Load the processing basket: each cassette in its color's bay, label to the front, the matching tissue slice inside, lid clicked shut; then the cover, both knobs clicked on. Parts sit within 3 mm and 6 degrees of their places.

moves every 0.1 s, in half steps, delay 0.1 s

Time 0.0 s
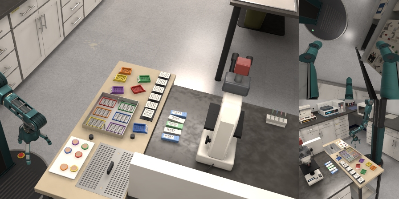C541 R384834524500600500588500452148t500416653i573542653m427542653e348749547

hold
R498492500498488492500t500506500i495497500m505497500
R492478502494472478500t500512500i490494500m510494500
R486456506490456472500t500511500i490494500m510494500
R480432506488448474500t500509500i491495500m509495500
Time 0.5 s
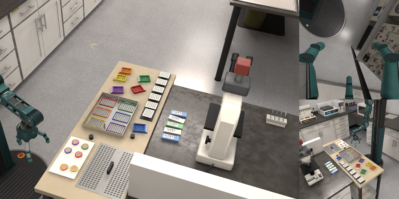C541 R383831524510599498593490464133t500425653i565537653m435537653e342750550

R484416504486442478500t500506500i491495500m509495500
R490410502482440480500t500505500i491495500m509495500
R498406500480440484500t500505500i491495500m509495500
R502404498480440486500t500507500i491495500m509495500
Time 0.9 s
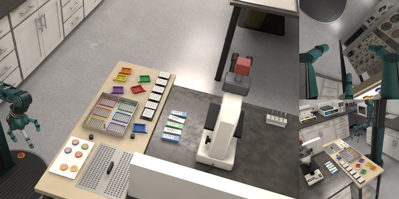C541 R381813525527596495596473507111t500434653i554531653m446531653e326751559

R502408494480442492500t500508500i490494500m510494500
R502414492478446496500t500508500i490494500m510494500
R502430492480452502500t500508500i490494500m510494500
R500448494484456508500t500508500i490494500m510494500
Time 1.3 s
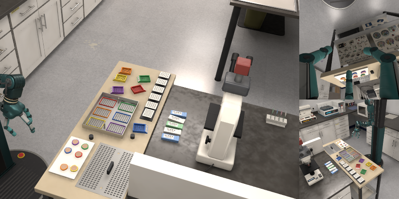C541 R381794524535594494583473548087t500443653i542525653m458525653e318750563

R498468496488460514500t500508500i489494500m511494500
R498484500492464518500t500510500i489494500m511494500
R500496500494468522500t500512500i489493500m511493500
R502504502496470522500t500512500i489493500m511493500
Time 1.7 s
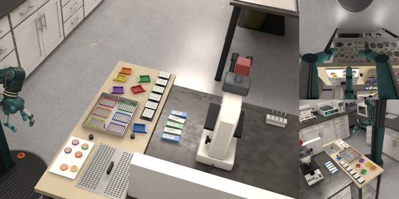C541 R381788523526597495568485572060t500455653i530517653m470517653e319751561

R506508502498474520500t500513499i488493499m512493499
R508508502500476520500t500513499i494497499m506497499
R512506500500478518500t500513500i495497500m505497500
R514506500502482516500t500512500
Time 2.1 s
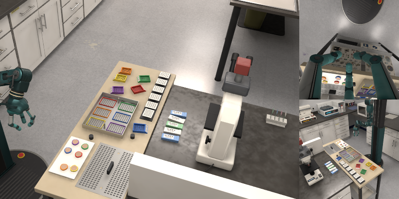C541 R381789524511599498554496584031t500471652i519511652m481511652e324751559

R512506500502484512500t500502499i494497498m506497498
R510504502502486510500t500509495i484491492m516491492
R506502502500488508500t500501500i498499499m502499499
R504500502500490506500t500508498i494496497m506497497
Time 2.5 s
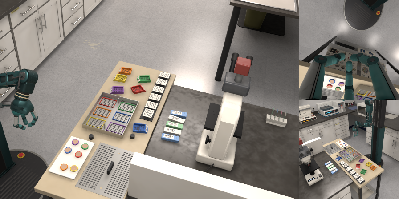C541 R384790524502600500544499590009t500482650i508505649m492505649e329751557

R502500502500492504500t500511496i490494494m510494494
R502500500t500498502i507504503m494504503
Rt500495504
Ri509505504
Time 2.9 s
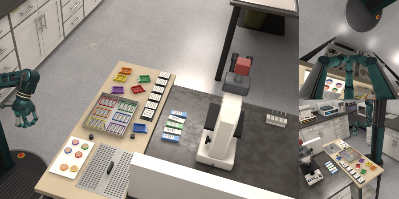C541 R384790524499600500540500592008t500485650i510506650m491505650e330751557

Rt500498501
B500500504
B500500513
B500500527
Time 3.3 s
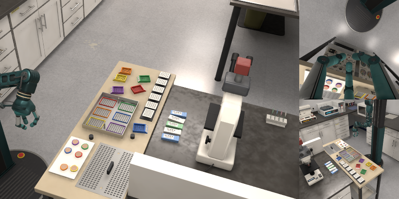C541 R384790525500600500540500592019t500482653i516509652m485509652e330751557

B500500541
R500500502 B500500553
B500500563
B500500570
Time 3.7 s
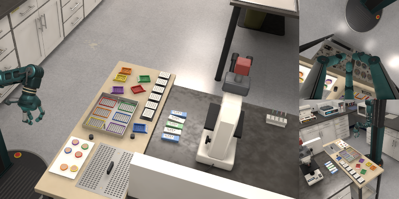C541 R389791534500600500528500596020t500482653i516509652m485509652e331751559

B500500575
B500500577
B500500578
R501500503 B500500574
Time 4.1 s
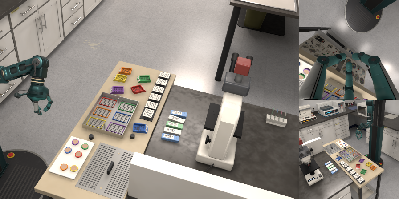C541 R394790552500600500506500600020t500482653i516509652m485509652e332751563

B500500569
R500500500 B500500561
B500500551
B500500538
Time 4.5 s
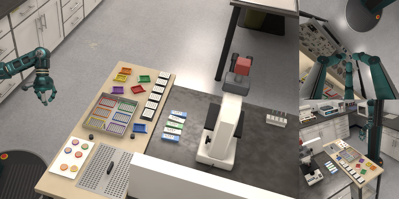C541 R396791568500600499486500599020t500482653i516509652m485509652e333751567

R499500497 B500500526
B500500512
B505500504
B517500504
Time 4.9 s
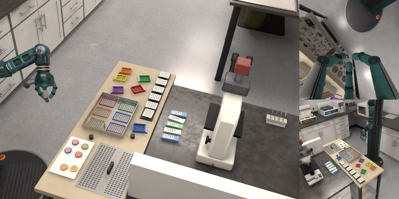C541 R395791573500600500480500598020t500482653i516509652m485509652e332751568

B531500508
B544500512
R513504502 B553501516
B560501518
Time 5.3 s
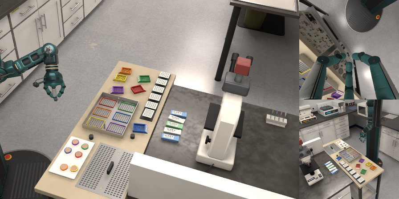C541 R409790577500600500477500597020t500482653i516509652m485509652e344751570

B563501518
B562501517
B558501518
B551501515
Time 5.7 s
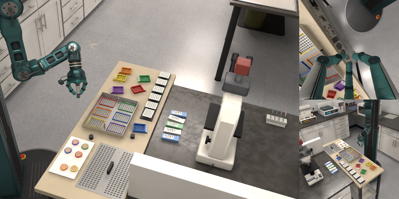C541 R435791586500600500472500596020t500482653i516509652m485509652e369751576

B541501512
B528500507
R494498498501500498500 B514500503
hold
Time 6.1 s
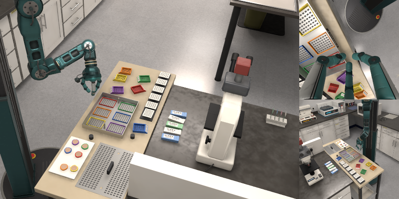C541 R450791592499600499469500595020t500482653i516509652m485509652e387751580

R490496496
hold
hold
hold
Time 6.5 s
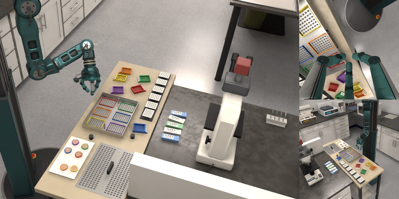C541 R449790591500600500469500595020t500482653i516509652m485509652e387751580

hold
hold
hold
hold
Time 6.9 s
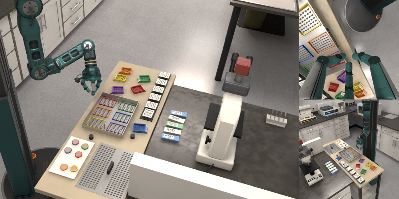C541 R450791592500600500469500595020t500482653i516509652m485509652e387751580

hold
R510488509500496500500
R521474521500490497500
R539458540502482494500
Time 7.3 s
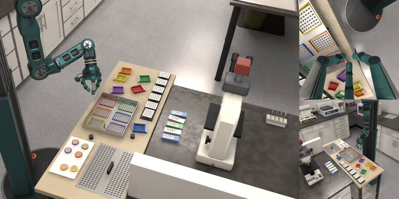C541 R451789593500600500467500594020t500482653i516509652m485509652e388751580

R554452556505476491500
R565456571505472491500
R569468582502470494500
R567480591501470499500
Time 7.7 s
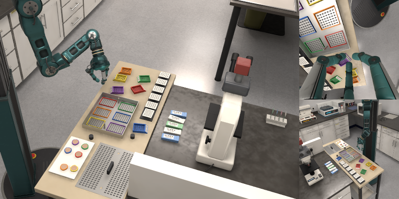C541 R462780606506600503451500587020t500482653i516509652m485509652e398751587

R561490594499468501500
R555496594497468503500
R551500593496470504500
R543502584499476504500
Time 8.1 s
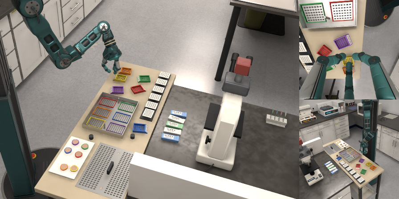C541 R475778625503600502432500573020t500482653i516509652m485509652e411746598

R537502573500480503500
R527500551499486501500
R519498530496492502500
R508500512499496501500
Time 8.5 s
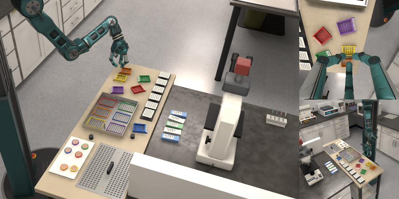C541 R482778639500600500423500564020t500482653i516509652m485509652e420740608

hold
hold
hold
hold
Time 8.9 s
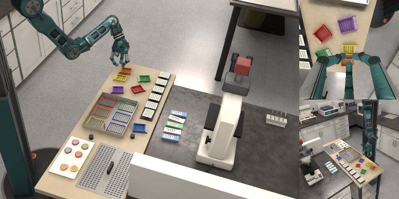C541 R483778640500600500422500563020t500482653i516509652m485509652e421739610

R500510500e500510500
R500526500e500526500
R500542500e500540500
R500550500e500544500
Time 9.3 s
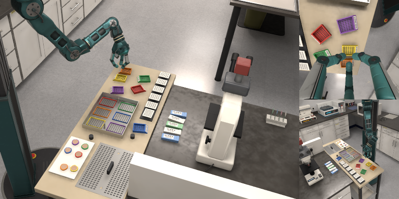C541 R483782640500600500422500563020t500482653i516509652m485509652e421742609

R500552500e499544499
R500546500e500542500
R500532500e501540501
R500516500e503528503
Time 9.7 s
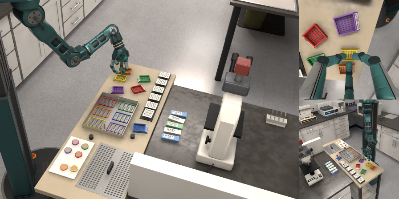C541 R483792640499600500422500563020t500482653i516509652m485509652e421751609

hold
hold
hold
hold
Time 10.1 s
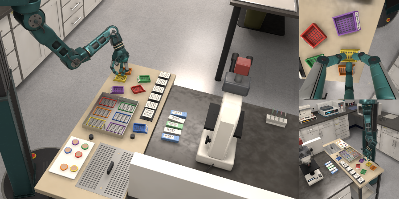C541 R483793640500600500422500563020t500482653i516509652m485509652e421754610

R500504497
R500510497500502500500
R500526494
R498540493499504499500
R498550493
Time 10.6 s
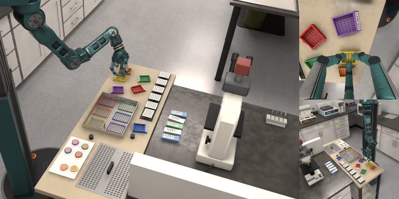C541 R483796639500600500423500564020t500482653i516509652m485509652e421755609

R500548497t500503500i498499500m502499500
R500536497t500505500i496498500m504498500
R500520500t500505500
R500508500t500505500i496498500m504498500
